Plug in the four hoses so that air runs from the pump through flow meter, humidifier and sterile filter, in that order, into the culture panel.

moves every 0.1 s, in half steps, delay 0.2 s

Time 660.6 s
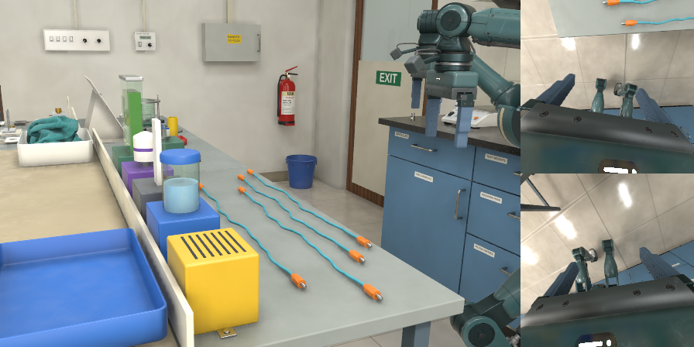C514 R606537570500600500487500599110e641494635 L589540482500600500488500599110e649497438

hold
B502499501
B508496503
B516491506
B524486509
B531482512
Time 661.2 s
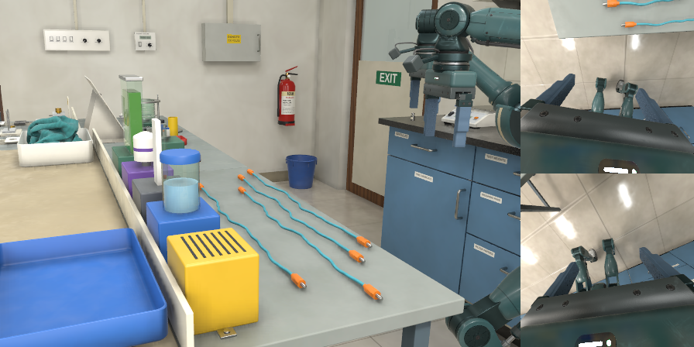C514 R603537570500600500486500599110e637494636 L586540482500600501487499599110e646497439

B537479515
B543476517
B549473519
B553471521
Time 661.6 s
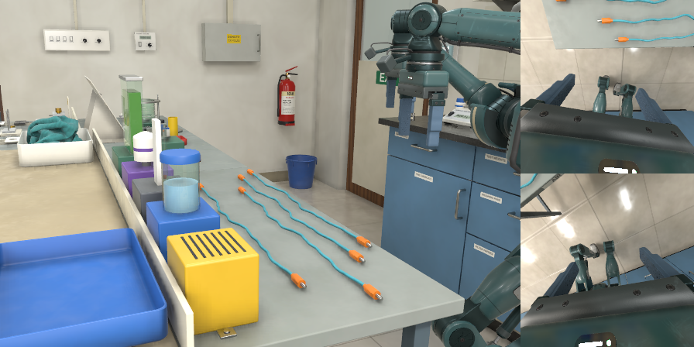C514 R584537572500600500482500598110e616494640 L572540484500600501483499599110e633497443

B556469522
B559468523
B560467524
B560467524
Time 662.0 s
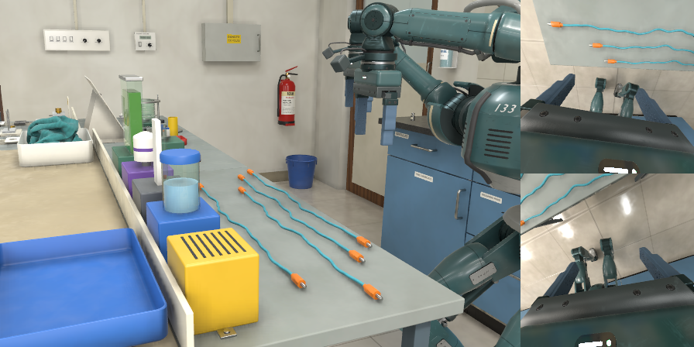C514 R556537575500600500476500597110e583494644 L549540486500600501476500597110e614497449

B560467523
B558468522
B554470522
B551472521
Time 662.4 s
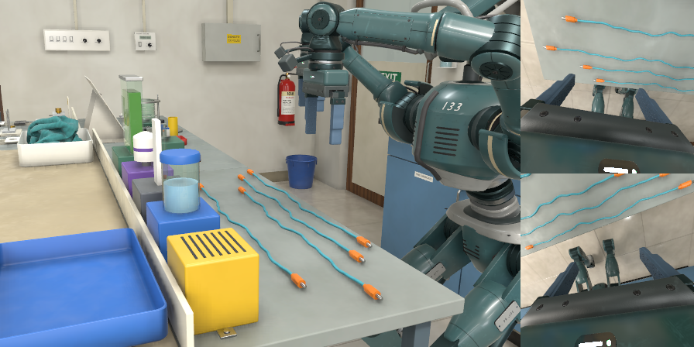C514 R525537575500600500469500595110e547494646 L525540485500600501470500595110e592497454

B547474519
B541478516
B534481513
B528484511
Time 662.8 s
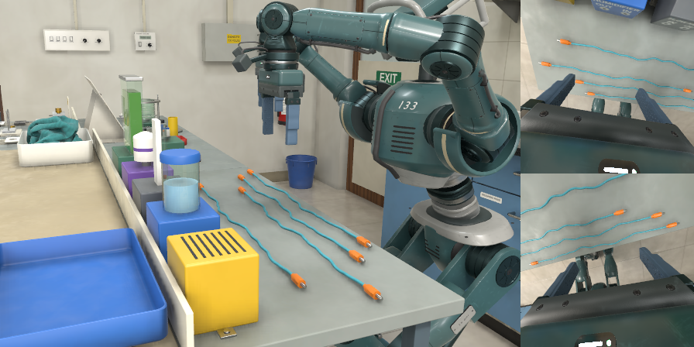C514 R501537573501600500463500593110e519494645 L506540484500600500464500593110e575497456

B521488508
B513492505
B506497502
hold
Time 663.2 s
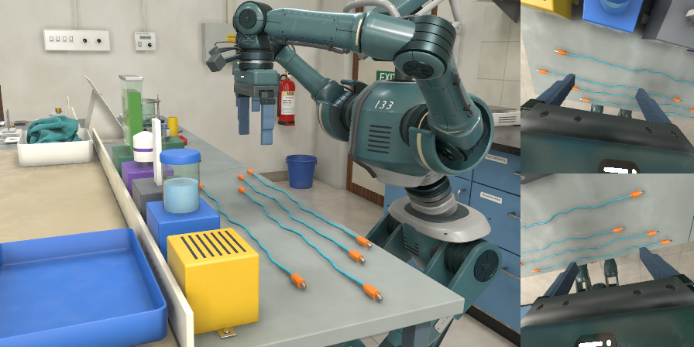C514 R490537572500600500461500592110e507494644 L497540483500600501462500592110e568497457

hold
hold
hold
hold
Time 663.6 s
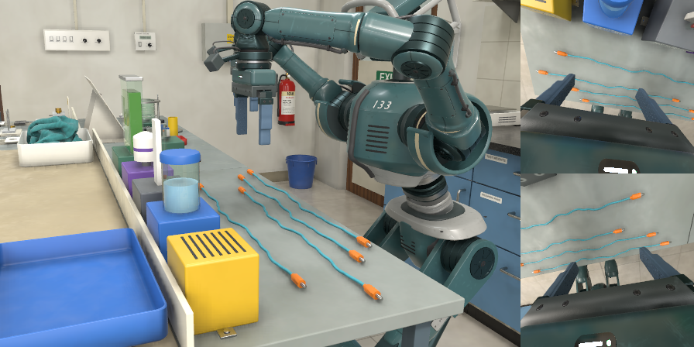C514 R490537572500600500461500592110e505494644 L497540483500600501462500592110e566497457

R491514507501510503493 L509512489497490501493
R479528513502522505483 L519526475495478502483
R471536516503530508500 L525534467491470505500
R469540517504534510487 L527538461490466504485
R469542517506534511500 L527538461490466504500
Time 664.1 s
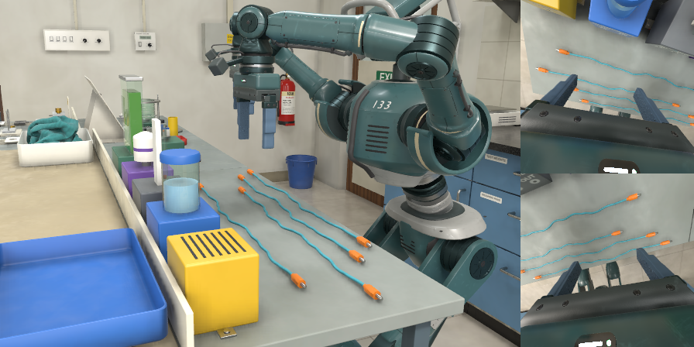C514 R487541573498600501471498596093e505496646 L500544479499600498452502588093e571498453

R468542519506534511489e501502503 L526538463490464504489
R469540517504536510500e502500501 L525538467490464504500
R471538516504536510489 L522538468490464504489e522500490
R474538515504534510500 L520536467490466504500e518498493
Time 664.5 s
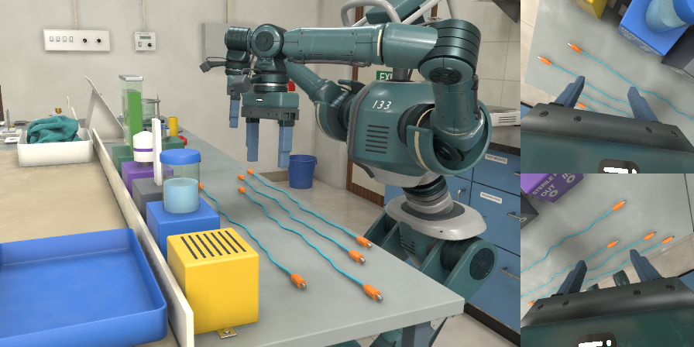C514 R480549577491599506494494600074e505497646 L505551472498599490433506574074e576499450

R474538515503534512489 L520534469490466504489
R474536515504536510500 L521534472490464504500
R475534513504536510489e482518492 L518534473490464504489e505522483
R476534511504536510500e480520491 L515532474490464504500
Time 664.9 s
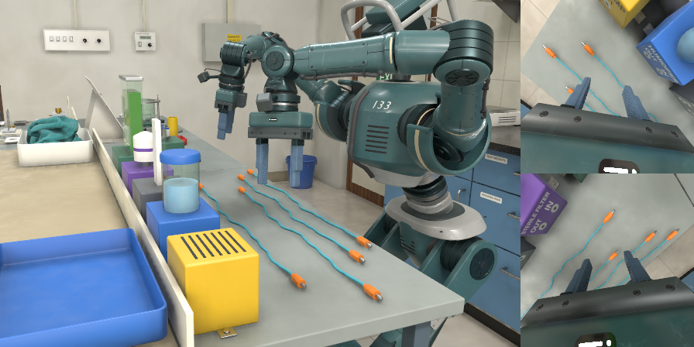C514 R474559580485598512524492597053e503498645 L510560465499598480413509549053e581500447

R478534510504534510491 L513532475490464504491
R480532511504534510500 L514530478490464504500e498520488
R481532509504534510500e479520487 L511530479490466504500e495526487
R481532509506536511500e478524486 L509530480490466504500
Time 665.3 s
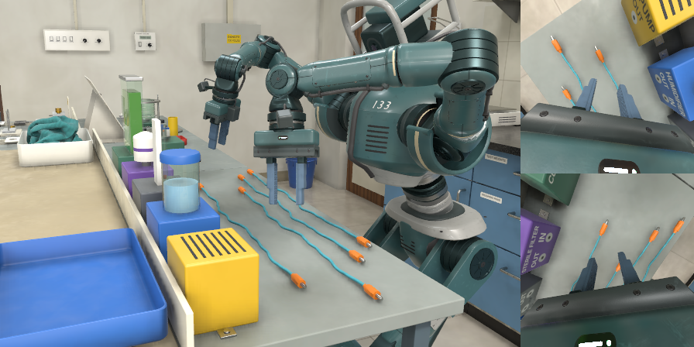C514 R469566583482596520550491586035e500500642 L514567459502596472403509523036e581504444

R480532511504536510500 L506528481490464504500
R484528508504534510500 L505526483490464504500
R484528506504534510500e484514480 L506528485490464504500e485522494
R484526506504534510500e481522483 L504526486490466504500e485526494
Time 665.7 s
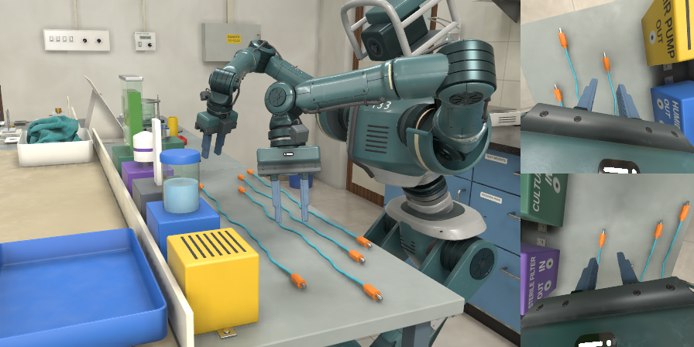C514 R464573585481594528572494569035e496504639 L516574454508594466400506495036e578507444

R487526505504534510500e484520482 L502526486491466505500e485514500
R488524503504530510500 L500522489491470505500
R490522502503522508500 L499520491492476503500
R492518503502512505500 L499518493
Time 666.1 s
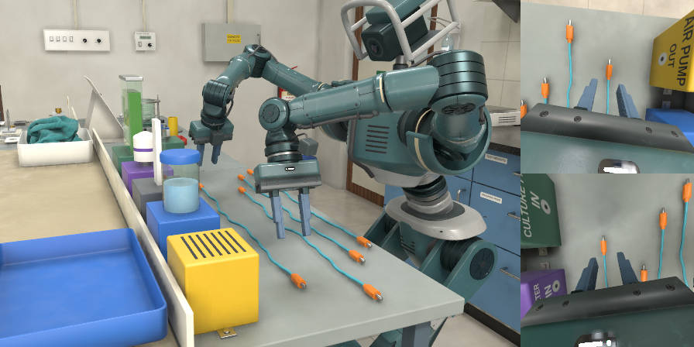C514 R461579586482591536588498548035e492508635 L516579451514592462405502469036e575511443

R495516502 L498514495
R496508500500500500500 L497508497500500500500
L499504497
R500502500
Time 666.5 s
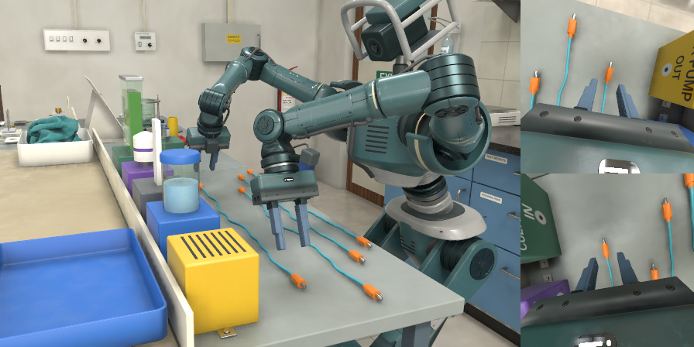C514 R460583586482590539591500541035e491509633 L516583450517591461408500462036e573512443

hold
hold
hold
hold
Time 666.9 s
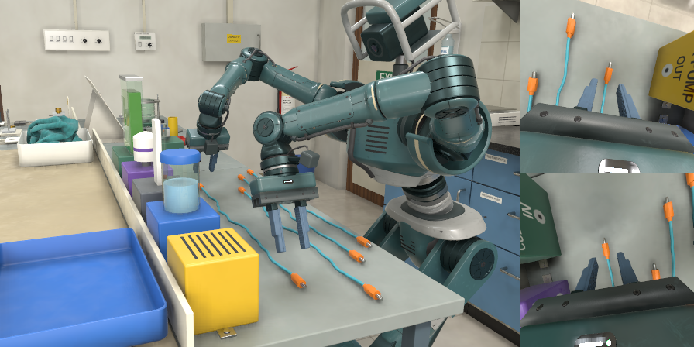C514 R460583586483590539591500541035e491509633 L516583450517591461408500462036e573512443

R493526506500502500500 L502524490
R488554512500504500500e485542509 L507546479500502500500e507540479
R487560516e484548513 L508554475
R490550518500502500500e492530510 L509546480
R495532513e496516505 L505530487
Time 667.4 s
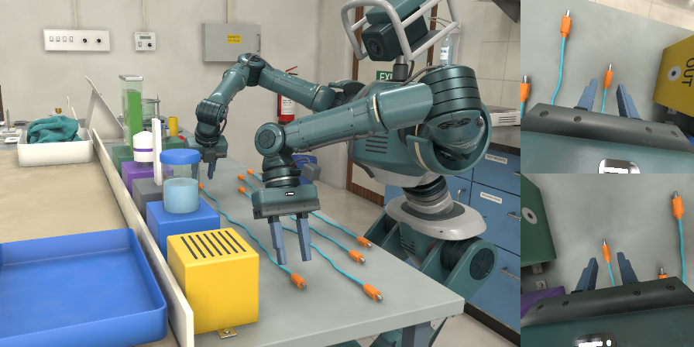C514 R458592588484591539592500539035e489516634 L517591446516591461407501462036e574518441

R497516507 L502516494
hold
L501500498
R500498500500500500464 L501500498500500500464
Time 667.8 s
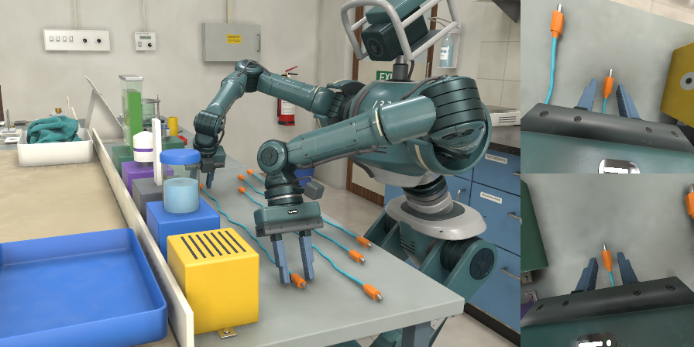C514 R457597590484591539592500539035e488518635 L518595445516591461407500462036e574520440

L500500500
R500500500
hold
hold
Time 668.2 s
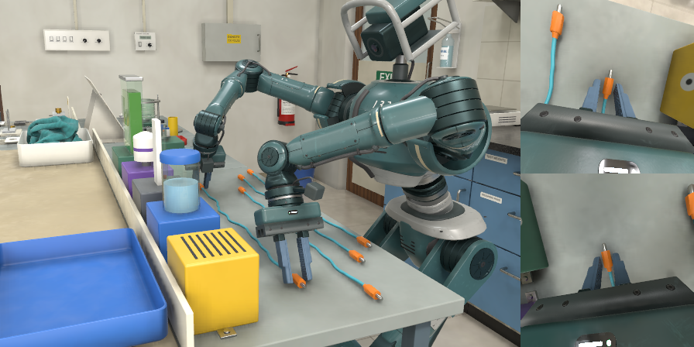C514 R457597590484591539592500539015e488518635 L518595444516591461407500462017e574520440

hold
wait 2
R503472499500496500500 L501472503500504500500
R505440498500492500500 L500442504500508500500
R506422496500482500500 L501424507500518500500
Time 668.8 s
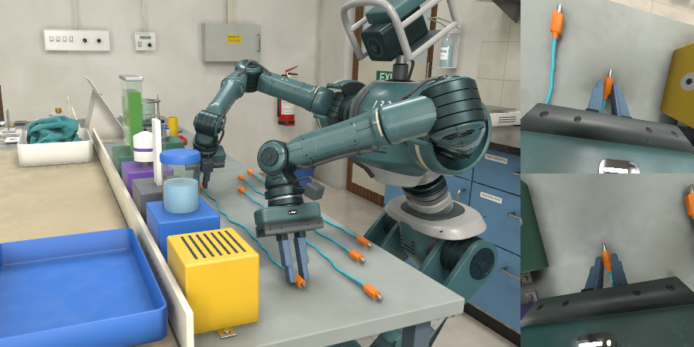C514 R457597590484591539592500539014e488518635 L518595444516591461407500462014e574520440

R505420493500470500500 L500422511500530500500
R504424491500464500500 L495426513500534500500
R505432489501464498500e522468516 L493432517500534500500
R504442484501464498500 L490440519500536500500
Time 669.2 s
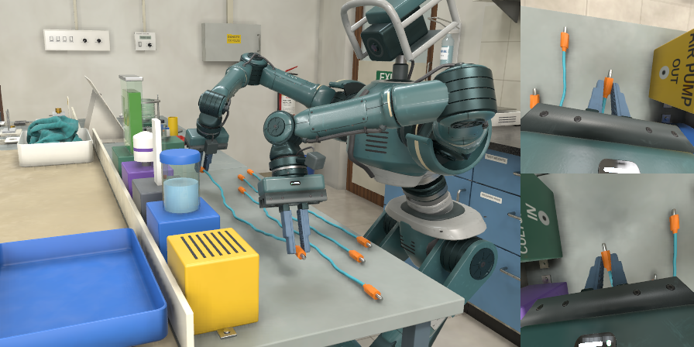C514 R458579589477591535584501554014e493511640 L518579446509591459402500479014e581513440

R503448482500464500500 L488450523500536500500
R502456479500464500500 L485458526501536498500
R502464479500464500500 L484464528501536498500
R501472477500466500500 L482472527500534500500e504486506
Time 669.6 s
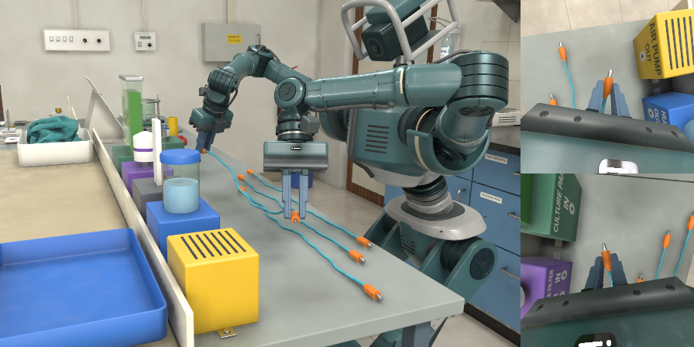C514 R459567586468591528566500575014e496506643 L515566451497591458400500506014e584509440

R500478474500464500500 L479480528500536500500e500488506
R500486474500464500500 L478488527500536500500e498494504
R498494473500464500500 L477494529500536500500
R496502472500464500500 L477500529500536500500
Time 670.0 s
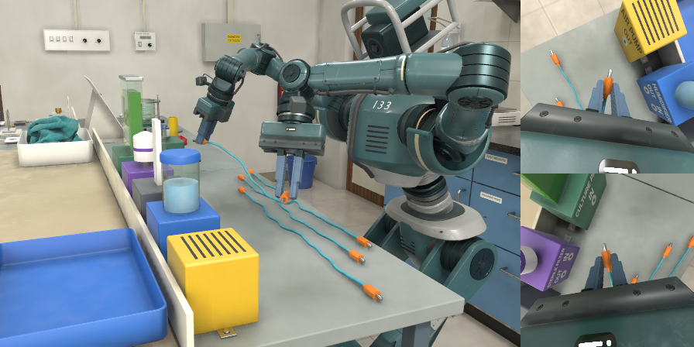C514 R459561581462591520546500589014e497505643 L512561456488591460405500530014e584507442

R496508472500464500500 L476506527502534501500
R495516472501464498500 L474514526502536501500
R492520473500464500500 L474520526500536500500
R491528475498464499500e495512502 L473528523500536500500
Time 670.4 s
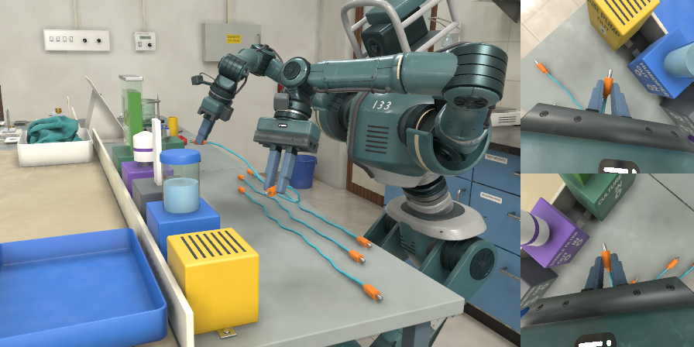C514 R459562574458590507516500599014e497507644 L506561463476591465418500557014e582508442

R490534476498464499500 L474534520500536500500
R488540477500464500500 L476540516500534500500
R486548477500464500500 L472546514500534500500
R483554480500464500500 L472552510500536500500
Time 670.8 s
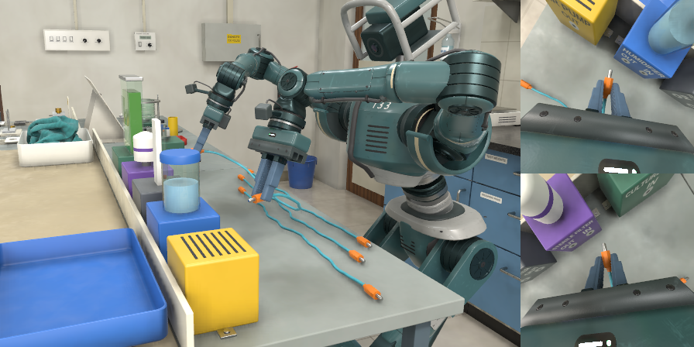C514 R457568569458591495489500599014e495511645 L500568468468591473437500577014e580512441

R482558481500466500500 L474556506500534500500e492524494
R483560484500476500500 L478558501500524500500e488522497
R483556489500488500500 L478554500500512500500e483520499
R486540492 L486540498
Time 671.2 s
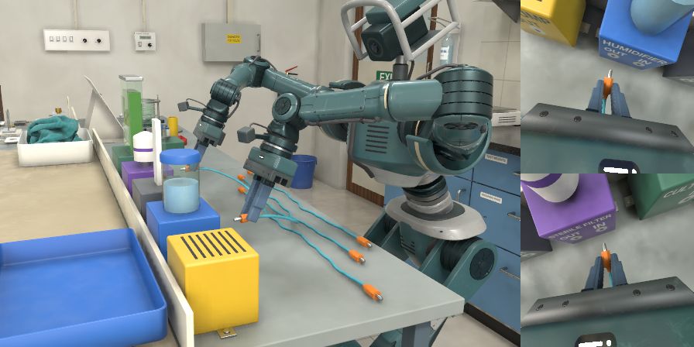C514 R453580564461591485464500593014e492518644 L494579470462591482458500591014e577518440

R493522497 L492522499
R498510499
L501502498
hold
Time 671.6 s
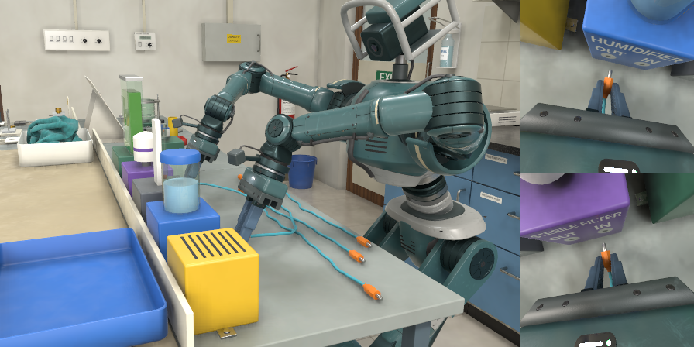C514 R451588563461591483461500592014e490520643 L491587469461591483461500592014e574520440

L500500500
hold
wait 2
R490496502 L495498491
R481494503 L489498485
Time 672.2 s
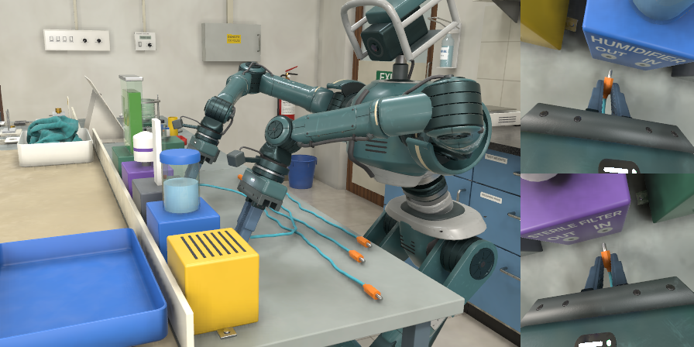C514 R451588563461591483461500592014e490520643 L491587469461591483461500592014e574520440

R480494502 L485498485
R481496499 L484498487
R481498494 L482498490
R482500492 L482498492
